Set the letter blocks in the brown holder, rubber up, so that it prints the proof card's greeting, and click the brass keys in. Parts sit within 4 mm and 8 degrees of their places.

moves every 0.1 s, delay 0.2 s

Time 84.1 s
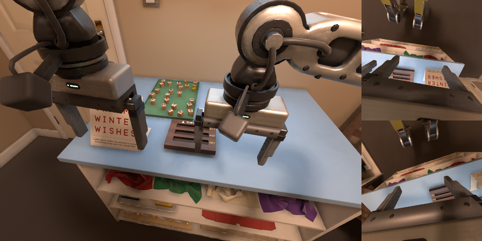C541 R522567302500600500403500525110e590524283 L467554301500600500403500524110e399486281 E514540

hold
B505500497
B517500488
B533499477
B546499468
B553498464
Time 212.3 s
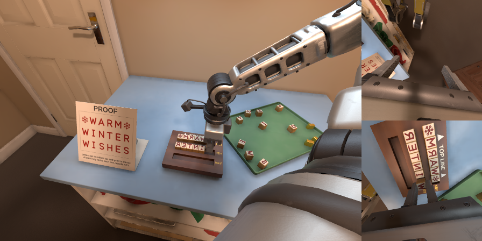C543 R524607332500600500518500598021e583511326 L427552248500600500421500438110e401483182 E463543

R500505500
R499505500
R498505500
R498505500
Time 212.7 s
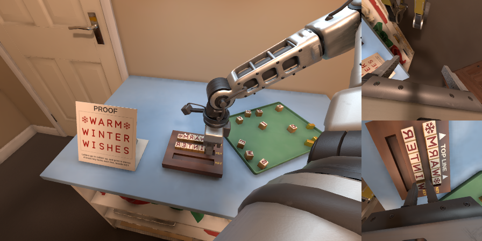C543 R524610332500600500518500598021e581511327 L427552248500600500421500438110e402483182 E463543

R498504501
hold
R500501500
hold
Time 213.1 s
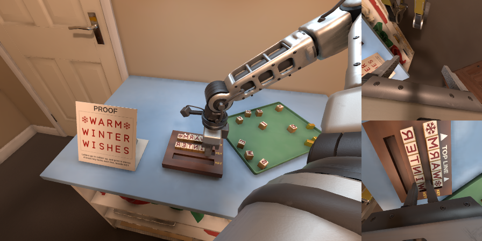C543 R523611332500600500518500598021e579511328 L427552248500600500421500438110e402483182 E463543

hold
R500501500500500500515
R500501500500500500507
hold
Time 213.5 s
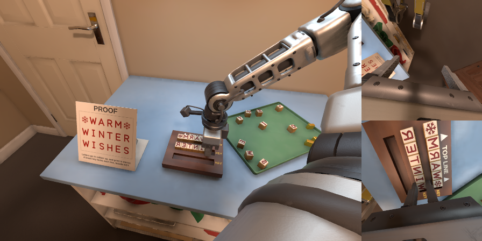C543 R523612332500600500518500598036e579511328 L427552248500600500421500438110e401483182 E463543

hold
R500498500
R500494500
R500489500
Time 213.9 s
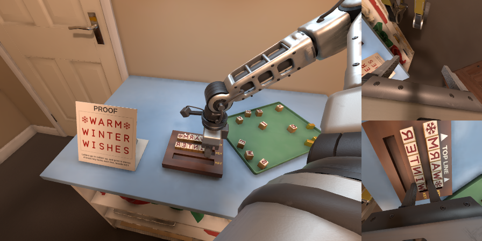C543 R523611332500600500518500598028e579511328 L427552248500600500421500438110e401483182 E463543

R500484500
R503484503500497500504
R509488509500492500500
R519493519500484499500
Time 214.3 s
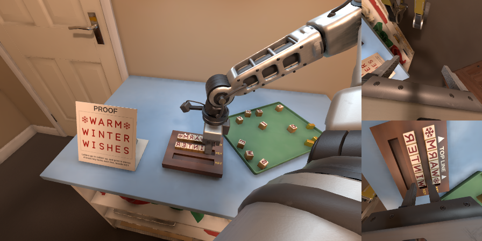C543 R524605332500600500516500599032e583510325 L427552248500600500421500438110e402483182 E463543

R530497530500473499500
R537500538500465500500
R540501541500462500500e517508486
R542500542500461500500
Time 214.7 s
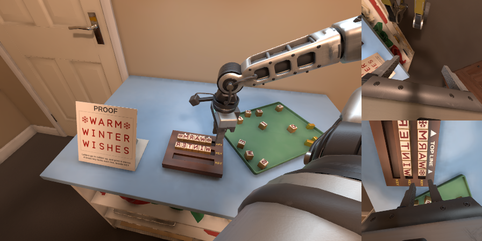C543 R535604344500600500480500598032e594517318 L427552248500600500421500438110e402483182 E463543

R543499543501460499500
R544500544501459499500
R544501545501459499500
R541501543500461500500
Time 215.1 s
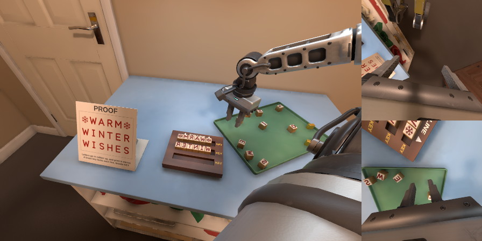C543 R553604363500600500429500570032e597517315 L427552248500600500421500438110e402483182 E463543

R535501536501466500500e506549499 Le500500501
R532503529501471499500e502564497 Le500500501
R522504524501476499500e495555502
R517509513499486499500e493530503
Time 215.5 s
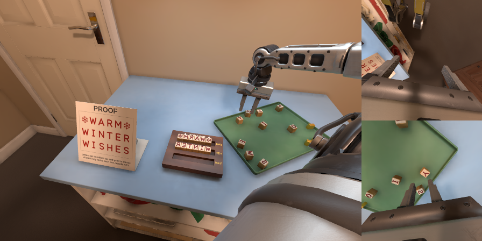C543 R568603379499600501404499527032e599536315 L427552248500600500421500438110e401483182 E463543

R506504508501493499500e495510504
R502502503e498503502
R501501501e500503499
Re500501500
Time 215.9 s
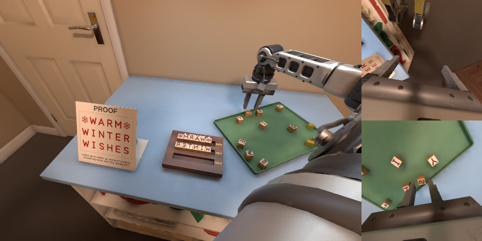C543 R572606383500600500401500514032e597544316 L427552248500600500421500438110e401483182 E463543

hold
hold
R499503500500499500500
R499507500500497500500
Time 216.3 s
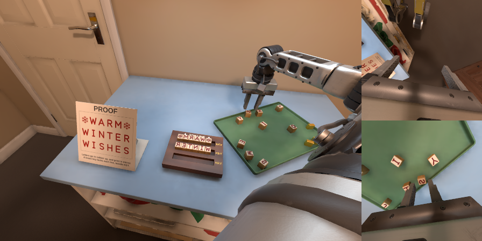C543 R572606383500600500401500514032e597544316 L427552248500600500421500438110e401483182 E463543

R500511500
R500513500
R500512500
R500510500
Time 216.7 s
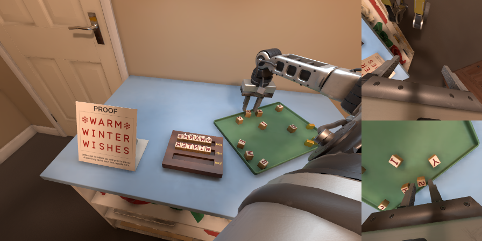C543 R572610383500600500401500511032e597547316 L427552248500600500421500438110e401483182 E463543

R500507500
R500504500
hold
hold
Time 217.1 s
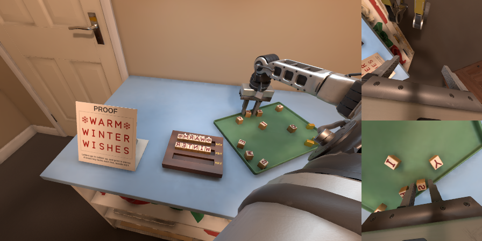C543 R572614383500600500401500512032e596548316 L427552248500600500421500438110e401483182 E463543

R500500500500500500480
hold
hold
hold
hold
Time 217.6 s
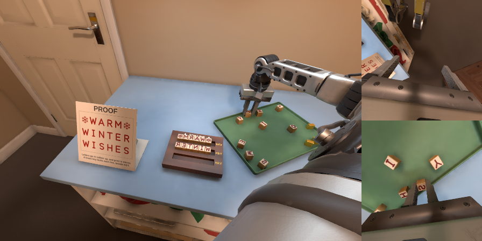C543 R572614383500600500401500512021e596549316 L427552248500600500421500438110e401483182 E463543

hold
R500496500
R500491500
R500484500
R499479499
R497477498500498500500
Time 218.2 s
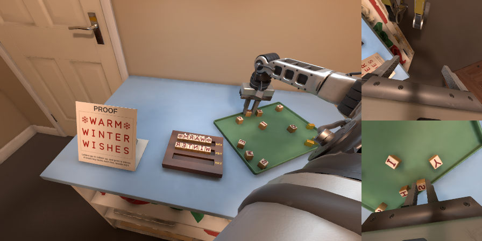C543 R572611383500600500401500512021e597546316 L427552248500600500421500438110e401483182 E463543

R492479494500495500500
R481485486500489500500
R468493477500482500500
R457498469499476500500
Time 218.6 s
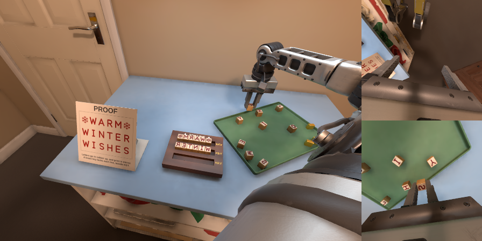C543 R570602381500600501400500506021e599538315 L427552248500600500421500438110e401483182 E463543

R452500464499472500500
R450500463500471501500
R449500463500471501500
R449500463499471501500
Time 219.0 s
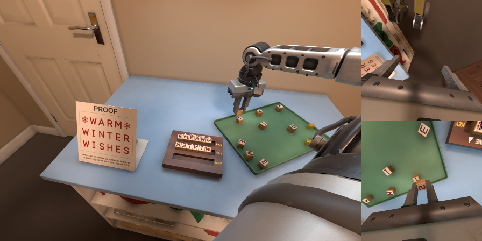C543 R551601367501600500405501469021e599535315 L427552248500600500421500438110e401483182 E463543

R449500463499471500500
R450500463500472500500
R449500464500472500500e470526516
R449501463500471500500e467514520
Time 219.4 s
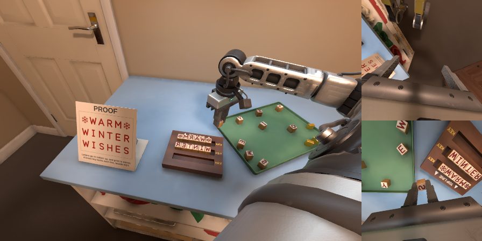C543 R529601351500600500427500432021e591554318 L427552248500600500421500438110e401483182 E463543

R450501464500471501500e466507521
R455502466499474501500e465504520
R461503471499478501500e467501517
R473504480499485500500e476499512
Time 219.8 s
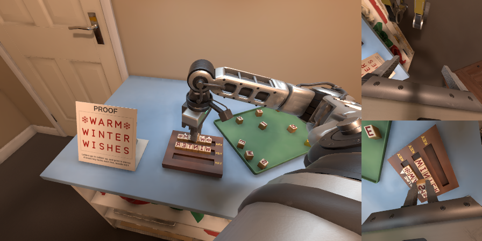C543 R508601335500600501462501407021e576559327 L427552248500600500421500438110e401483182 E463543

R484505489500491500500e486501506
R493504495e494501502
R498502498
R500501500
